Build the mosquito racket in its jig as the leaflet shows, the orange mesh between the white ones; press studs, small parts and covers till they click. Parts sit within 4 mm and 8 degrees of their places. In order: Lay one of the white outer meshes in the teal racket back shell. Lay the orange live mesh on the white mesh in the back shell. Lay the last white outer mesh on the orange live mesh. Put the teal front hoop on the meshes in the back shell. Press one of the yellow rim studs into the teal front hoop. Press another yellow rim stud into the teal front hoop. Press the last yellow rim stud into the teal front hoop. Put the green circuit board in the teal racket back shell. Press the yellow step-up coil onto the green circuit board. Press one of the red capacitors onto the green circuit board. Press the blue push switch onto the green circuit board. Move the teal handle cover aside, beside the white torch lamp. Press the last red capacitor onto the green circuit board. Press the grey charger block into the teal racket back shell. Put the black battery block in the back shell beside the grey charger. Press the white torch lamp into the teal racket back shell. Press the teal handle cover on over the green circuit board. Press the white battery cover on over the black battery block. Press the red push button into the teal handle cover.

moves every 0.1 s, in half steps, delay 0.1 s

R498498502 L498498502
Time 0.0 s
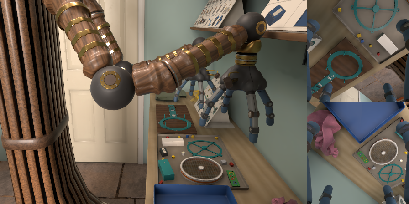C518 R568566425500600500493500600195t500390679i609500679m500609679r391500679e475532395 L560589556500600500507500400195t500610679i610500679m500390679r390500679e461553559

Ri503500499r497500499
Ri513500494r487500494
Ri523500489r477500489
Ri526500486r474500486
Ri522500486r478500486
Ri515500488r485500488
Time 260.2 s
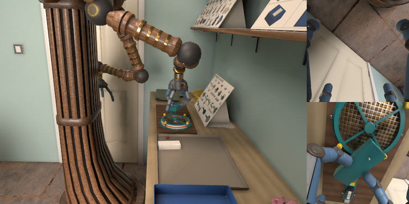C518 R541619621499600499412500547037t500472663i636500665m500529663r364500665e540524520 L390647729500600500499500400195t500610679i610500679m500390679r390500679e480584678

R490506591502444498500
R489526577502454500500
R491544557502466500500
R495546530502482498500
R497538508e492514515
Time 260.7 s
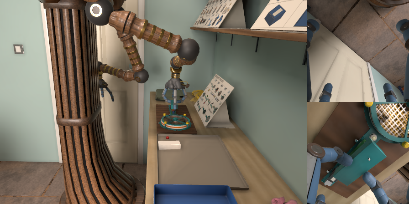C518 R539625644499600499400499502037t500472663i636500665m500529663r364500665e542523545 L390648729500600500499500400195t500610679i610500679m500390679r390500679e480584678

R498520496
hold
hold
R498500498
R498502498
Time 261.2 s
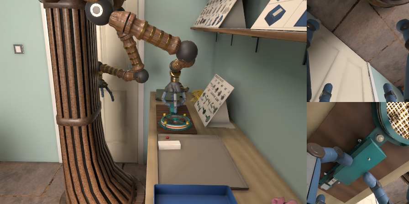C518 R539630645500600500400500500037t500472663i636500665m500529663r364500665e541525547 L390647728500600500499500400195t500610679i610500679m500390679r390500679e480584678

R496512498
R496522498
R496520498
R498512498
R498506498
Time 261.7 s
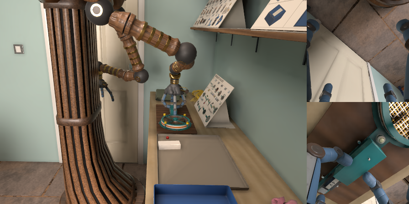C518 R538635645500600500400500500037t500472663i636500665m500529663r364500665e540528547 L390647729500600500499500400195t500610679i610500679m500390679r390500679e480584678

R498504500
R498506500
R498508498
R498508498
R498510498
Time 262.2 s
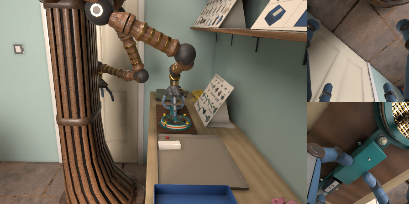C518 R538637645500600500400500500037t500472663i636500665m500529663r364500665e539529548 L390647729500600500499500400195t500610679i610500679m500390679r390500679e480584678

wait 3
Rt500501500m500499500
Rt500500501m500499500
Rt500499500m500501500
Rt500498500m500502500
Rt500497500m500503500
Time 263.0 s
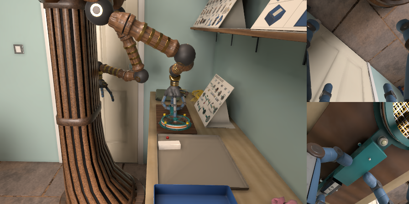C518 R538638645500600500400500500038t500471662i636500665m500529662r364500665e539529548 L390647729500600500499500400195t500610679i610500679m500390679r390500679e480584678

hold
R498490498
R498472496
R496460479500506500500i505500497r495500497
R491454453500516500500i507500495m500500501r493500495e512480449
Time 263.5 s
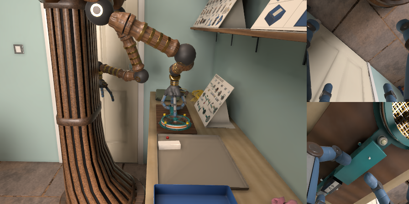C518 R538636645500600500400500500043t500469662i636500665m500532662r364500665e539529547 L390647729500600500499500400195t500610679i610500679m500390679r390500679e480584678

R488462426500526500500t500498501i508500494m500502501r493500494e509484424
R489482406500532500500r496500496e498500409
R485496398500534502500i504500497r495500496e489508402
R485500398500536502500r497500497e483510401
R485500398498536502500i501500499r497500497e479508403
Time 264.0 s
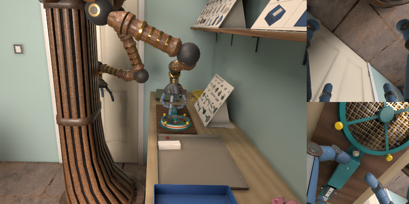C518 R536628625501600501403500525047t500467663i645500659m500533663r359500662e540527525 L390647728500600500499500400195t500610679i610500679m500390679r390500679e479584678

R485500398498536502500r495500496e473508402
R487500398498534500500r495500496e467506402
R485500398498534500500e461504403
R485500398498536502500r496500496e457500404
R487500398500536502500r498500498e452496406
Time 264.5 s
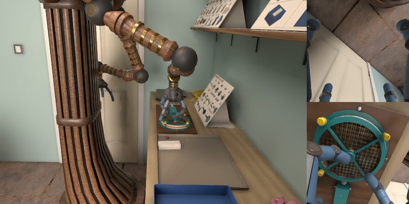C518 R533628597501600501417500556047t500467663i646500658m500533663r356500659e531529497 L390647729500600500499500400195t500610679i610500679m500390679r390500679e479584678

R487500398500534502500e446496407
R485500398498534500500
R485500400498536500500
R485500400498536502500
R485500400498534502500
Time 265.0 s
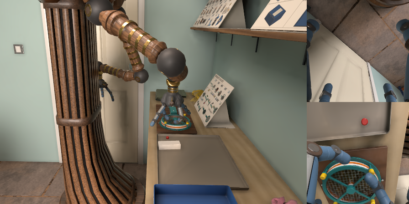C518 R529628570501600501441500581047t500467663i646500658m500533663r354500658e515528470 L390647728500600500499500400195t500610679i610500679m500390679r390500679e479584678

R485498400500534500500
R487500400500536500500
R487500400498536500500
R487506404498534502500
R488514410500532502500
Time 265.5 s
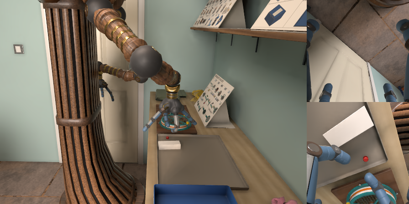C518 R526629542500600500471500596047t500467663i646500658m500533663r354500658e492524449 L390647728500600500499500400195t500610679i610500679m500390679r390500679e479584678

R490524432500526500500
R494532465498514500500
R497528490498506500500
hold
hold
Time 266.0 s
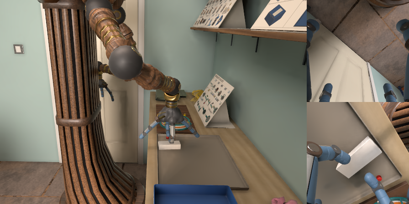C518 R524635527500600500491500600047t500467663i646500658m500533663r354500657e478524443 L390647728500600500499500400195t500610679i610500679m500390679r390500679e480584678

hold
hold
R498512500
R500526502
R500526502
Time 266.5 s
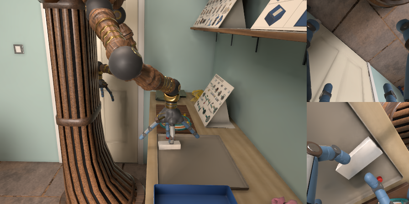C518 R524637527500600500491500600047t500467663i646500658m500533663r354500657e478525443 L390647728500600500499500400195t500610679i610500679m500390679r390500679e480584678

R498516502
R498508500
hold
hold
Rt500502500m500497500
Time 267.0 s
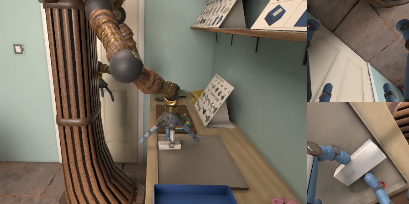C518 R524641527500600500491500600047t500467663i646500658m500533663r354500657e478527444 L390647728500600500499500400195t500610679i610500679m500390679r390500679e480584678

Rt500504500m500495500
hold
Rm500495500
Rt500503500m500498500
Rt500503498i499500501m500498498r501500501
Rt500504498i494500505m500497498r506500505
Ri493500506r507500506
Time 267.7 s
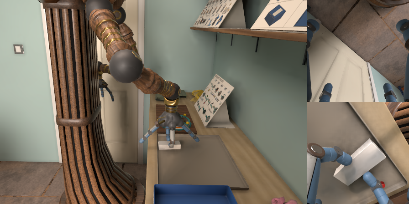C518 R524641527500600500491500600038t500471663i645500658m501529663r354500658e478527444 L390647728500600500499500400195t500610679i610500679m500390679r390500679e480584678

R498498502i492500506r507500506
R498496502i493500505r507500505
R498492502i494500504
R498486500i495500503r504500503
R498480500r503500502
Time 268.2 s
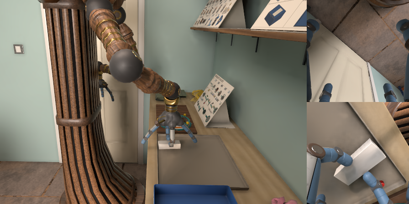C518 R524640527500600500491500600037t500472663i635500666m501529663r365500666e478527444 L390647728500600500499500400195t500610679i610500679m500390679r390500679e480584678

R498474500
R498472502
R500482502
R500494500
R498498500
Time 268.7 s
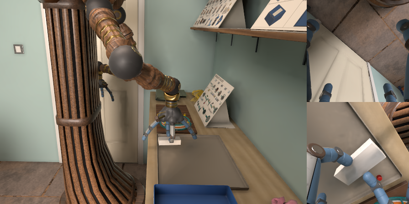C518 R524634527500600500491500600037t500472663i632500668m501529663r368500668e478524442 L390647728500600500499500400195t500610679i610500679m500390679r390500679e480584678

hold
R498494502
R499472506
R500450518500496500500i501500500
R502450551500486502500i502500499r499500499
R507466583500476502500i502500499r498500499
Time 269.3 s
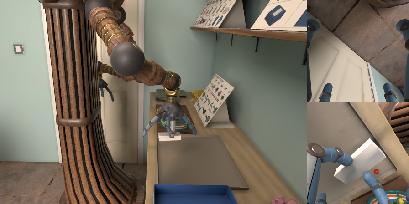C518 R525627530500600500488500599037t500472663i633500668m501529663r368500668e480521442 L390647728500600500499500400195t500610679i610500679m500390679r390500679e480584678

R509484600500470502500i502500499r498500498
R508494604500470502500r498500499
R508498606500470500500i501500499r498500499
R508498604500470500500t500501500i501500499
R506498603500472500500
